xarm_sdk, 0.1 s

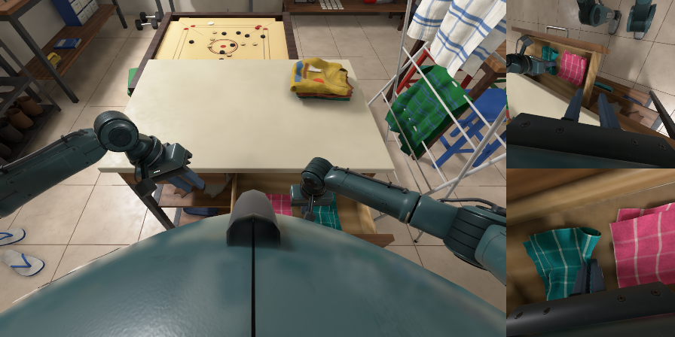R 413 -165 679, 0 -5 -100, 0 100 -5, 4. L 389 146 868, -1 -46 -89, 0 89 -46, 28. Base. Head 0 55. Camera 101 0 1352, 57 0 -82, 0 -100 0
right.set_servo_cartesian([413.0, -165.1, 679.0, -177.1, 0.3, -179.8])
right.set_gripper_position(32)
left.set_servo_cartesian([389.2, 145.6, 868.3, -152.5, -0.3, 180.0])
left.set_gripper_position(216)
base.move(0.0, 0.0, 0.0)
head.move(0.0, 55.1)

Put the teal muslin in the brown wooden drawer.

right.set_servo_cartesian([412.6, -166.0, 676.8, -177.1, 0.1, -179.8])
right.set_gripper_position(0)
left.set_servo_cartesian([389.5, 145.5, 868.1, -152.5, -0.4, 180.0])
base.move(0.2, 0.0, 0.0)
